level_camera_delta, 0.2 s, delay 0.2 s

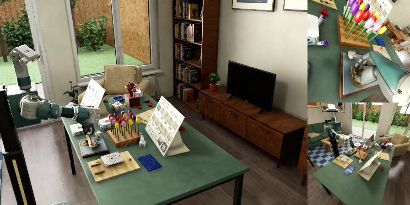R -508 946 1753, -2 100 1, 98 2 -18, 19, tips 10 29 123, 24 63 124, 5 64 124, -10 43 56, -22 42 51. Base. Camera 1787, -1 38 92, 100 4 0

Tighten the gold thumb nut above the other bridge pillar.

R501499498501437499498t500501500i500500500m500500500r500500500l500500500 B500500500
